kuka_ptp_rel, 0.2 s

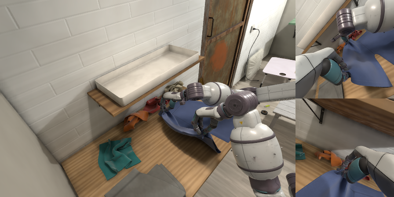R joints 80 27 -34 90 7 -83 64, 953 -245 128, 32 4 -95, 79 -55 25, 0, tips 24 53 151, 34 69 155, 5 68 153. L joints 83 13 -34 111 31 -106 10, 740 -10 218, 11 15 -98, -82 58 0, 0, tips 23 -51 151, 32 -71 155, 7 -68 153. Torso joints 373. Base. Camera 825 540 844, 23 -76 -61, -97 -20 -11

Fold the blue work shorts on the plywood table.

R: PTP_REL {A1 -1.16, A2 1.73, A3 1.00, A4 2.38, A5 0.66, A6 0.47, A7 0.04}
L: PTP_REL {A1 3.38, A2 0.59, A3 -4.62, A4 1.17, A5 1.28, A6 -0.89, A7 4.60}
